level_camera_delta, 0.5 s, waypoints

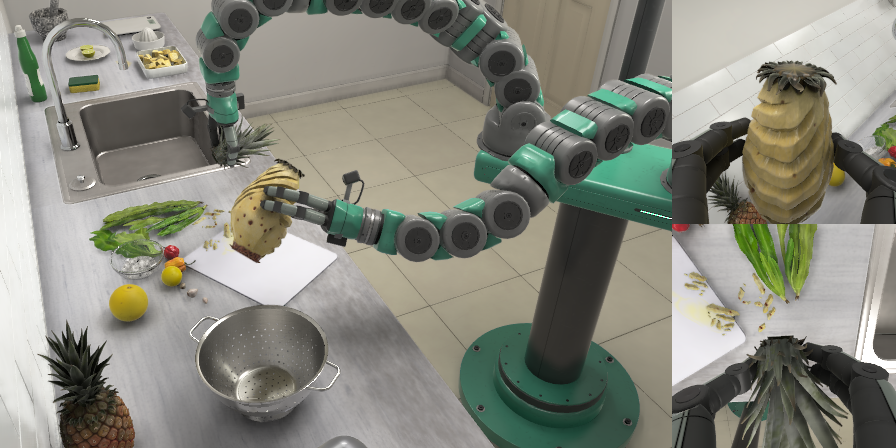R -241 697 1237, -4 100 4, -45 -5 89, 41, tips 0 -29 144, 12 24 146, -12 34 146. L -108 586 882, -96 -26 6, -12 64 76, 73, tips 0 50 145, 12 -38 147, -12 -43 146. Camera 1645, 0 58 81, 100 1 0

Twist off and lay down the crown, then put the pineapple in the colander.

R479581513497503494485t500528490i500470488m500476492 L512504397550468490485t500463494i500524495m500522497
